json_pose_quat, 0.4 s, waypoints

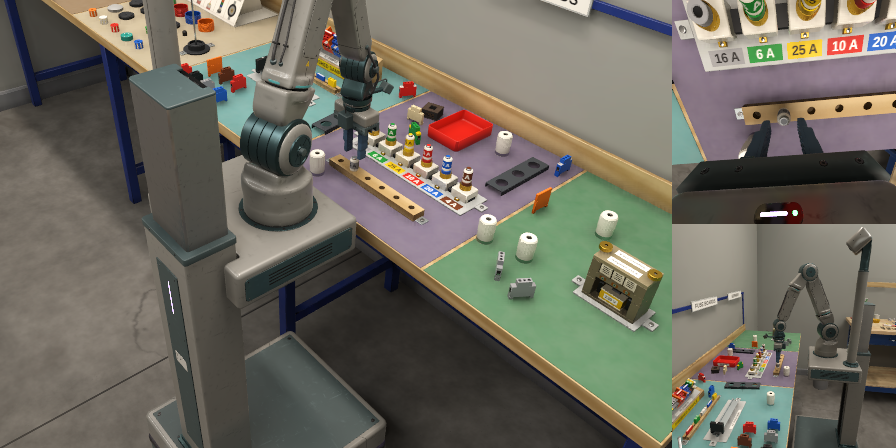R 361 99 76, 1 0 -100, 0 -100 0, 37. Base. Camera -608 -948 968, 52 59 -62, 77 -64 3
{"arm": {"position": [0.361, 0.099, 0.076], "rotation": [0.001, -1.000, -0.002, -0.006], "gripper": 0.037}, "base": [0.000, 0.000, 0.000]}

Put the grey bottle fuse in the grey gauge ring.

{"arm": {"position": [0.362, 0.099, 0.039], "rotation": [0.000, -1.000, -0.002, -0.005]}}
